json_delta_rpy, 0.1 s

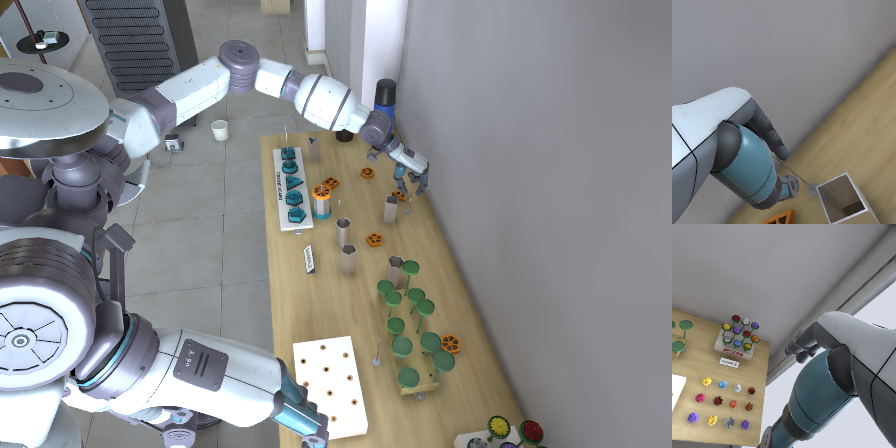R 407 -500 1447, 0 0 -100, 96 -27 0, 119, tips 21 -14 152, 30 130 154, 6 130 155. L 886 363 948, 10 -3 -99, -93 34 -10, 12, tips 22 -35 153, 23 -81 155, 9 -54 92. Base. Camera 473 -688 1931, 10 68 -72, 99 -15 0

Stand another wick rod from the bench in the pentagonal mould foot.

{"left": {"position": {"x": 0.2, "y": 0.0, "z": -0.7}, "grip": 0.09, "index": {"index_x": 0.1, "index_y": 2.5, "index_z": 0.2}}}
